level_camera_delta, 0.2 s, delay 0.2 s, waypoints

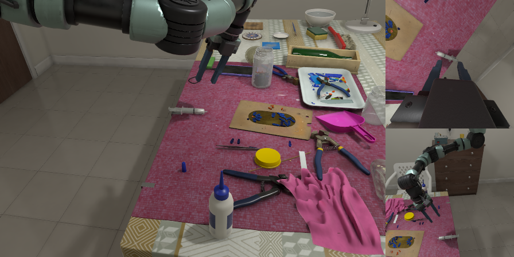R 22 402 780, -38 92 6, -89 -35 -30, 38. Camera 550, -3 60 80, 100 4 0

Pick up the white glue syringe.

R483547525534437509500
